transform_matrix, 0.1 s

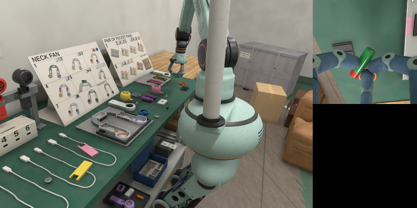R 277 -372 879, 0 -1 -100, 81 -59 0, 12, tips 0 -17 132, 9 9 129, -8 9 130. Base. Camera -218 847 1315, 41 -80 -44, -87 -49 8
matrix: 0.586 0.810 -0.003 0.277 0.810 -0.586 -0.006 -0.372 -0.006 0.001 -1.000 0.879; gripper: 0.012; thumb: 0.000 -0.017 0.132; index: 0.009 0.009 0.129; middle: -0.008 0.009 0.130
base: 0.000 0.000 0.000

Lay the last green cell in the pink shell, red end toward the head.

matrix: 0.198 0.980 0.003 0.301 0.980 -0.198 0.002 -0.365 0.002 0.002 -1.000 0.879; gripper: 0.001; thumb: 0.000 -0.011 0.129; index: 0.008 0.005 0.127; middle: -0.007 0.005 0.128
